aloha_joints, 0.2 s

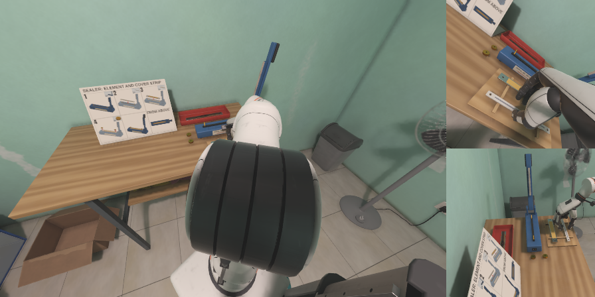R joints 56 -13 125 18 44 -61, 388 -332 54, 0 -1 -100, 91 -42 0, 24, tips 21 42 176, 30 91 178, 6 84 169, -13 49 91, -27 50 83. Torso joints 344. Base. Camera 1 99 566, 54 -49 -68, -68 -73 0
[0.976, -0.221, 2.190, 0.322, 0.769, -1.072, 0.18, 0.021, 0.042, 0.176, 0.030, 0.091, 0.178, 0.006, 0.084, 0.169, -0.013, 0.049, 0.091, -0.027, 0.050, 0.083, 0.344, 0.000, 0.000, 0.000]

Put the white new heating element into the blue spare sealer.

[0.988, -0.217, 2.194, 0.340, 0.763, -1.096, 0.19, 0.021, 0.042, 0.176, 0.029, 0.091, 0.178, 0.006, 0.086, 0.172, -0.013, 0.049, 0.090, -0.026, 0.051, 0.083, 0.344, 0.000, 0.000, 0.000]
